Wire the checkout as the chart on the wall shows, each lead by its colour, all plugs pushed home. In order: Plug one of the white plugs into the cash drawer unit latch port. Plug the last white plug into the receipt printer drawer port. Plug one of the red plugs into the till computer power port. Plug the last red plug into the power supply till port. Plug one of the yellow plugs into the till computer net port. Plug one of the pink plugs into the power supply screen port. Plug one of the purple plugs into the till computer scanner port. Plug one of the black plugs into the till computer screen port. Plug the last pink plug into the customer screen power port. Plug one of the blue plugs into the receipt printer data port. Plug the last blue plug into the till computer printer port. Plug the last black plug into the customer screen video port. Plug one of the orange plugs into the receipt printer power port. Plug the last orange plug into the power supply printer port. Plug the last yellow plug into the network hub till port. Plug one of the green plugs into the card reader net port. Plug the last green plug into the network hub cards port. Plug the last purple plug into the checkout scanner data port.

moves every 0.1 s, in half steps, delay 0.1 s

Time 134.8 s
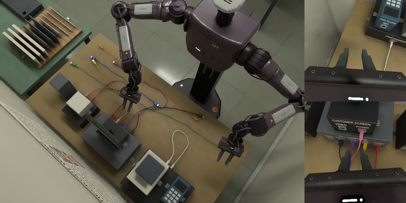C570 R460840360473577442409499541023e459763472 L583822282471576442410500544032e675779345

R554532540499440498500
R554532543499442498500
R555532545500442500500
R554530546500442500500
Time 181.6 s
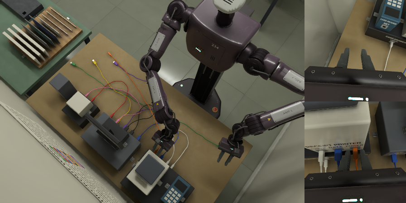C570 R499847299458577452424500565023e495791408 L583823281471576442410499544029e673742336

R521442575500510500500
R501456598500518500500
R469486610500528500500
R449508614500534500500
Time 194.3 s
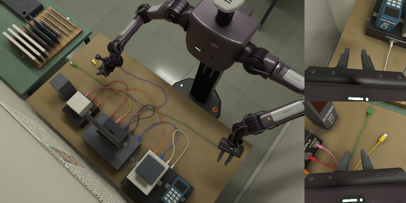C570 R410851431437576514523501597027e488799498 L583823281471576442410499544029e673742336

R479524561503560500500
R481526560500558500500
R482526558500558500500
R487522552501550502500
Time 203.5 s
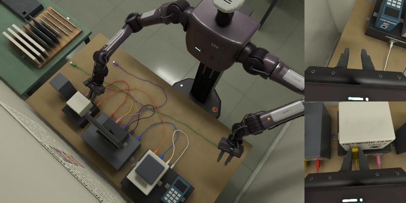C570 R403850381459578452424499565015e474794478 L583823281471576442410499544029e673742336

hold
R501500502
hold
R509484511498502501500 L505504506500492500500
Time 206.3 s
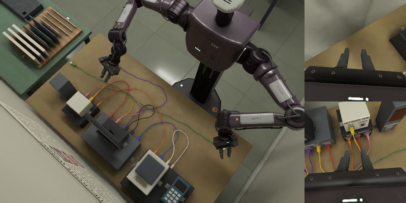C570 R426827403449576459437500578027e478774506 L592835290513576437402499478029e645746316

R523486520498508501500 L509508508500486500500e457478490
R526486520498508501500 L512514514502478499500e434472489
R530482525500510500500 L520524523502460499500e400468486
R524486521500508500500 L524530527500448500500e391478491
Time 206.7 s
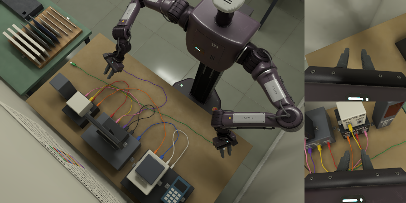C570 R432824408447576462442500582027e482778509 L595838292524577440407500463029e634740313

R512492511 L526532530500446500500e405494498
R504498505 L528532532500446500500e431508500
L526532533500444500500e449518499
L522528528500452500500e467520499
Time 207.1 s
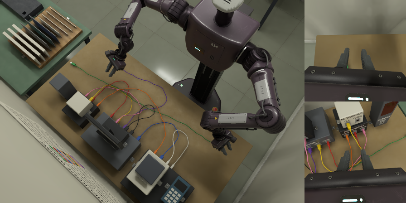C570 R433822410446575463445500583027e484779510 L600845299546576455430500428029e614738312

L516520521501466502500e482516500
L511512512501480502500
L505504506
hold
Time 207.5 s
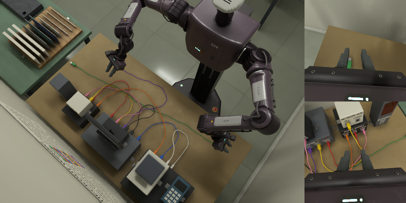C570 R433822410446575463445500583027e484779510 L602849303555577467448500414029e610741312

hold
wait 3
L504498499
hold
hold
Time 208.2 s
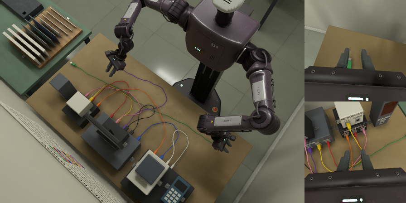C570 R433823410446576463445500583027e484779510 L602849303555577467448500414029e610741312

hold
B500496500
B500485500
B500471500
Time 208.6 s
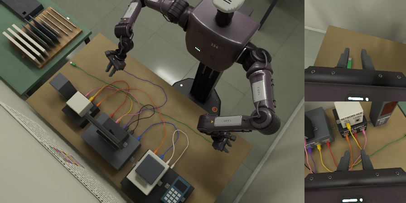C570 R433822410445575464445500583027e484779510 L602849303555577467448500415029e610741312

L492496507499500498500 B500461500
L489494509 B500459500
B500464500
R507496499 L507500499 B500474500
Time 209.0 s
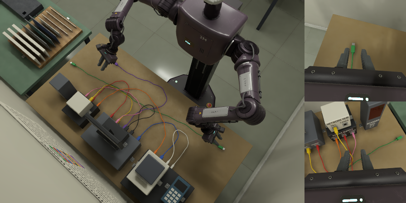C570 R419823422446576463445501583027e472779520 L588849315555576466448500415029e597741322

R515492492501500502500
hold
hold
hold
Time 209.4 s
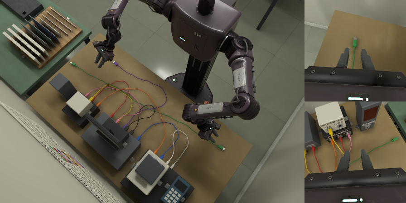C570 R417822424445576464445500583027e466778524 L586849317555577467448500414029e593741327

hold
hold
hold
hold
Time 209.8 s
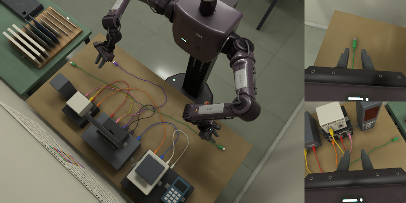C570 R417823424446576464445500583027e467779524 L585849317555576466448500415029e593741326

hold
hold
L513516494
L522534489
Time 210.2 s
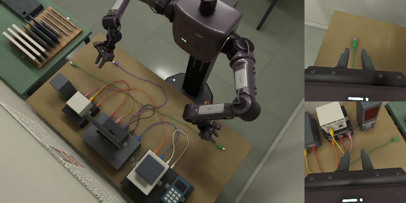C570 R417822424446576464445500583027e467779524 L586849317555577466448500415029e593741326

L531550484
L537560478
L541564477
L540560479
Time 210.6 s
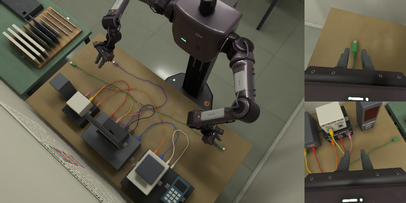C570 R417823424446576464445500583027e467779524 L593861312555576467448500414029e595747326

L529546485e521536497
L518530490e526534499
L510524496e518528500
L504522499e507526502
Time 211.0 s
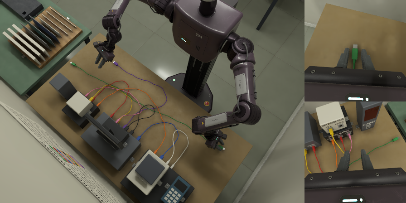C570 R417823424446576464445500583027e467779524 L598871309555576467448500414029e599755325

L500516500e501518502
L501510502e503510500
Le503506500
L501500502
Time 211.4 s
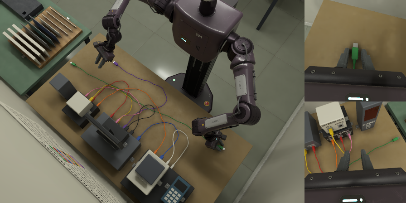C570 R417823424446576464445500583027e467779524 L598874309555576467448500414029e600759326

hold
L501500502501500502471
hold
L501500502500500500500
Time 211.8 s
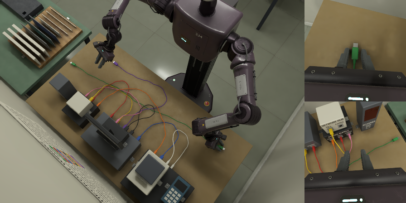C570 R417823424446576464445500583027e467779524 L598874309555577467448500414029e601760326

hold
hold
hold
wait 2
L488476484500510500500
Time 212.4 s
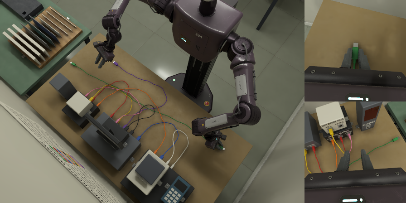C570 R417822424446576464445500583027e467779524 L598874309555577467448500415015e600760326

L471452467500520500500
L456438456500532500500
L448434450500544500500e521460497
L445446452500552500500e540478500
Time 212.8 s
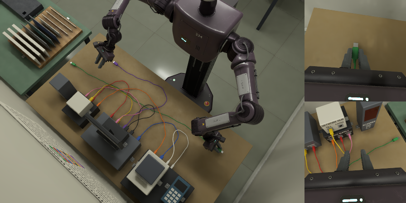C570 R417822424446576464445500583027e467779524 L592866303549577459436500423015e602753325

L449462460498554501500e559500501
L454474466498556501500e572510509
L455480470498556501500e578514514
L455482473498556501500e584514520
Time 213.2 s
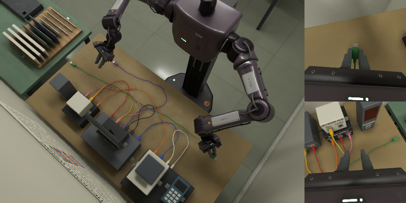C570 R417823424446576464445500583027e467779524 L580856293529577443411500455015e615751326

L454484474500556500500e583514525
L454484474501556502500e579510529
L455484476500558503500e570504532
L452482478500558503500e556504528
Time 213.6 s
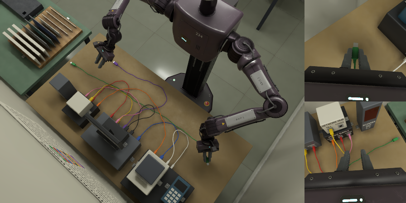C570 R417822424446576464445500583027e467778524 L570853287503577436400501496015e632754332

L452482478500558503500e537496521
L452484478500558503500e524498516
L448484474500556503500e508502506
L439490463500552500500
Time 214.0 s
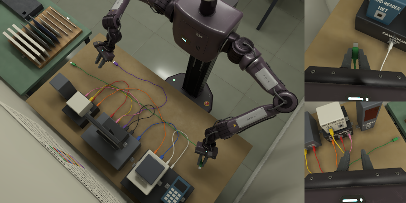C570 R417822424446576464445500583027e467779524 L559849281475577441408500539015e641754337

L431494452500544500500
L444500454501526502500
R500500503 L464504465
L484502485
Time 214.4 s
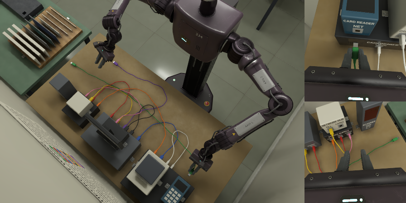C570 R417823424446576464445500583027e467779524 L546848271458577452424500565015e634754333

hold
L504498502
L503498500
hold
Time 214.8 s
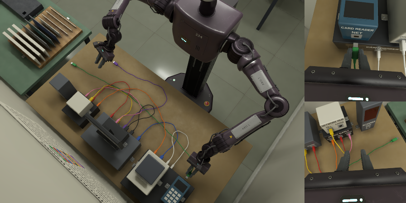C570 R417822424445576464445500583027e467779524 L544848269458577452424500565015e631755332

hold
hold
hold
hold
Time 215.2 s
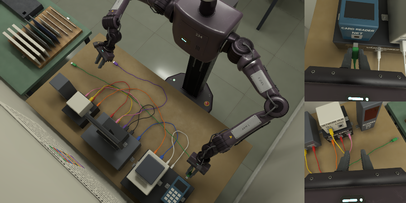C570 R417823424446576464445500583027e467779524 L544848269458577452424500565015e631755332

hold
hold
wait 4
L500498500
L497496497
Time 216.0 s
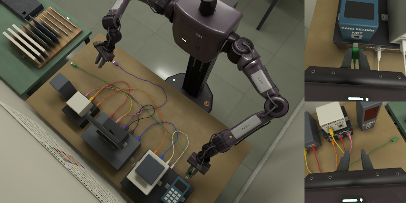C570 R417822424446576464445500583027e467779524 L544848269458577452424500565015e631755332

L495496494
L493496495
L493498495
L495498494
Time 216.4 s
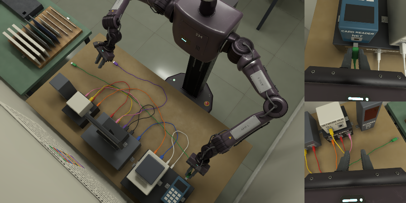C570 R417823424446576464445500583027e467779524 L542848267458577452424499565015e630755331

L495498494
L495498494
L495498494
L495498494
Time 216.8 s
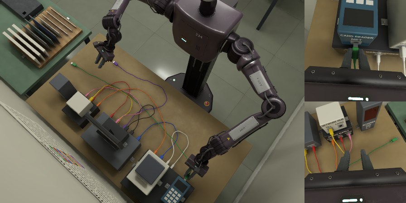C570 R417822424446576464445500583027e467779524 L541848266458577452424499565015e628755330

L493496492
L493496492
L491496489
L489498488
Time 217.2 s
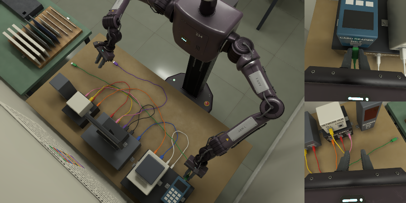C570 R417822424446576464445500583027e467779524 L540848265458577452424500565015e626755330

L489496488
L488496484
L487498482497500503500
L484498479
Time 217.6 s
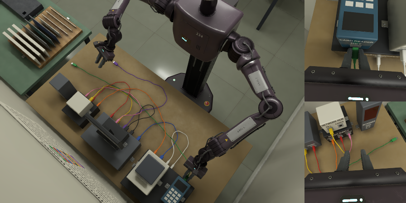C570 R417822424446576463445500583027e467779524 L539848264459578453425500566015e624755329

L500500500500500500500
L500498500498500501500
hold
hold
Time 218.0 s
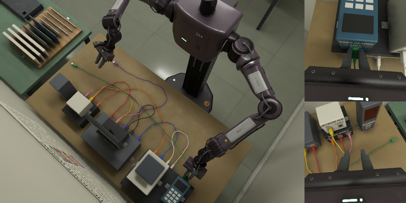C570 R417823424446576464445500583027e467779524 L539848263458577452425500566015e624755329

hold
hold
L501498502500500500500
hold
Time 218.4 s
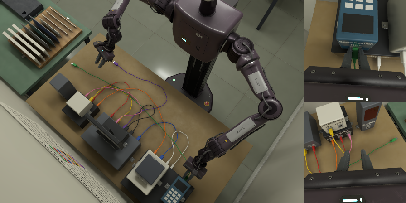C570 R417822424446576464445500583027e467779524 L539848263458577452425500566015e624755329

hold
hold
hold
L501498502500500500512
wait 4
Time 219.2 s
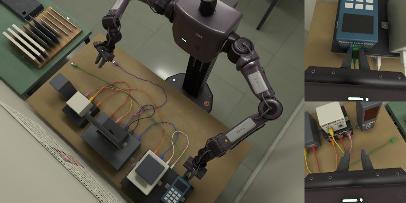C570 R417822424446576464445500583027e467779524 L539848263458577452425500566015e625755329

hold
R492508509500506500500 L507488508498500501500
R472524522500520500500 L518468521
R452540537500536500500 L533446538498498501500
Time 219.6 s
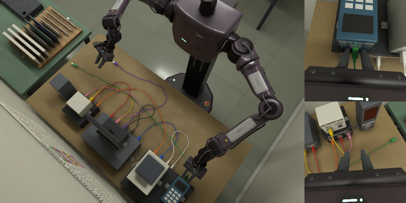C570 R416823425445576465446500584027e467779524 L539847264458577452425500566027e626755329

R434554550500550500500 L547432554500496500500
R424562556500556500500e488536465 L559434568500490500500
R420566554500558500500e494558457 L565442574500482500500
R420568551500558500500e497564444 L569452578500478500500
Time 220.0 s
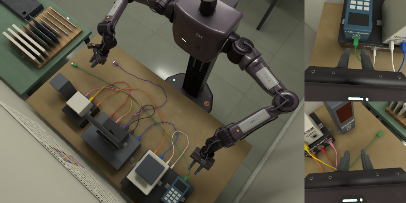C570 R402835434436576486478500598027e465782520 L549834275460576450422500562027e642752337

R417566548500558500500 L571458578500476500500
R419566544500558500500 L565466571500476500500
R419566544500558500500 L548474551500482500500
R431558539500550500500 L529486530500490500500
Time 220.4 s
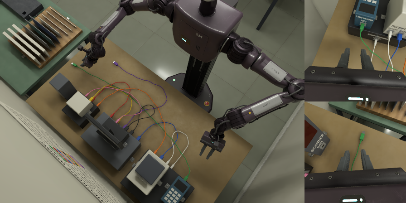C570 R383850445437576515523500597027e463794507 L563824291469576443412500548027e657753350

R450542528500536500500 L512496514
R472524517498522501500
hold
R501498502 L504498502
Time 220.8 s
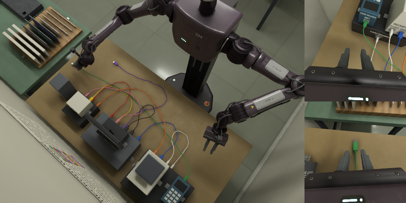C570 R371861451445577533550500586027e460797495 L566823295471576442410500544027e660754353

hold
R501498502500500500500
hold
hold
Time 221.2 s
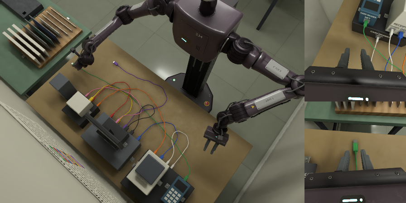C570 R371860451445577533551500586027e460797495 L567822295471576442410500544027e660754354

hold
hold
L501498504
hold
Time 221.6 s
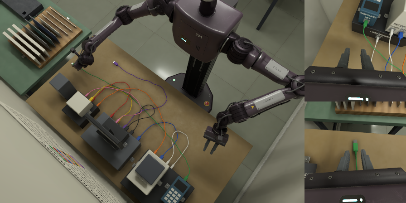C570 R371861451445577533551500586027e460797494 L567822295471576442410500544027e660754353

hold
hold
R487518509
R473536518500502500500
R467542521
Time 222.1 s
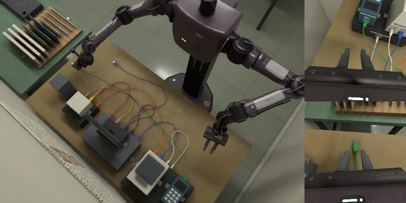C570 R369862452445577533551500586027e459797494 L567822295471576442410500544027e660754353

R470542518
R484534512
R498524504498500501500
R504514502
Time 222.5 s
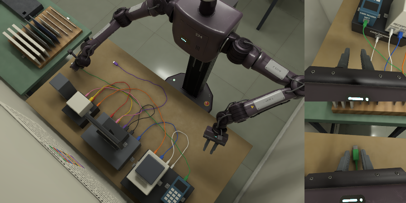C570 R363872455445577534552500585027e457796489 L566822295471576442410500544027e660754353

R504508502
R503504500
hold
hold
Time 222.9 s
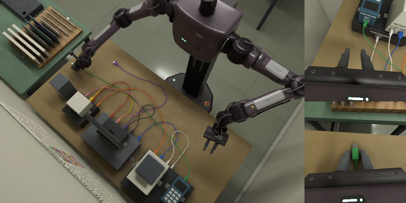C570 R363874455445577533552500585027e457796489 L567822296471576442410500544027e660754353

R503500500500500500473
hold
hold
hold
hold
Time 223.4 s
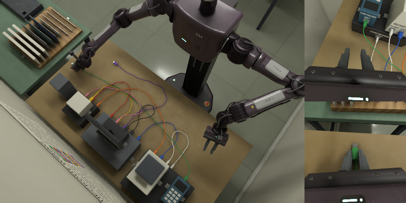C570 R363874455445576533552500585015e457796488 L567822295471576442410500544027e660754353

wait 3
R499470490500492500500
R499438477499480498500
R514422467499466498500
R534424457500452500500
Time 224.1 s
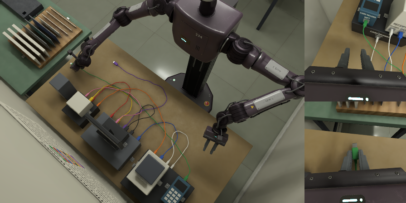C570 R363868452443577529546500589015e457795492 L566823295471576442410500544027e660754353

R551440455500446500500
R564460455500444500500
R571474454500444500500e507454560
R574478454500442500500
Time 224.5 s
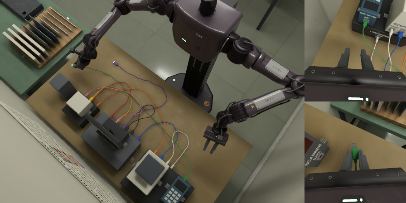C570 R373855442436576505508500600015e458786507 L567822296471576442410500544027e660754353

R577478454499442498500
R577478454499442498500
R577478451500442500500
R573480441500444500500
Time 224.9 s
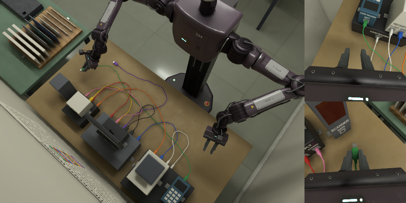C570 R390850432440577477465500594015e458771517 L567822296471576442410500544027e660754353

R556488419499450498500
R535496397499456498500
R509506386500466500500
R488512389500478500500
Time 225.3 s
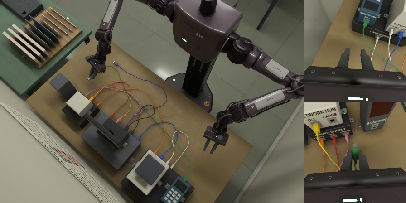C570 R402848414453577456432500573015e457774516 L567822296471576442410500544027e660754353

R477512416500490500500
R476510452
R487504482
hold
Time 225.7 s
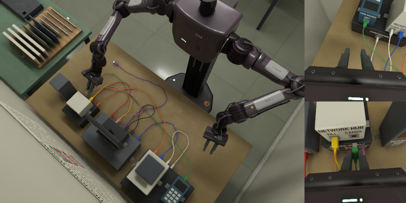C570 R398851395458577452425500566015e456789500 L566823295471576442410500544027e660754353

hold
hold
hold
hold
